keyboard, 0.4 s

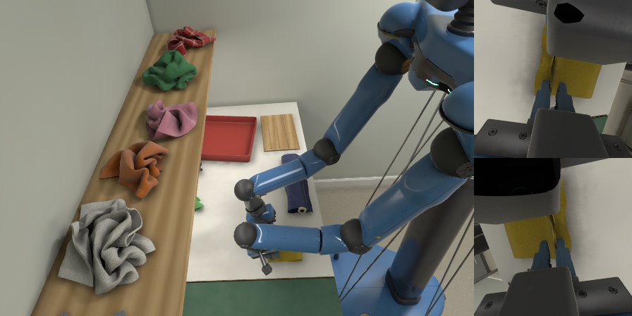R 43 1069 735, 38 91 -19, -92 39 1, 13. L 42 1069 652, 38 90 24, 92 -39 -1, 13. Base. Camera 1855, -5 68 73, 100 8 0

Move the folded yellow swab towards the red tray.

R> a13 r3 w1 L> a13 r3
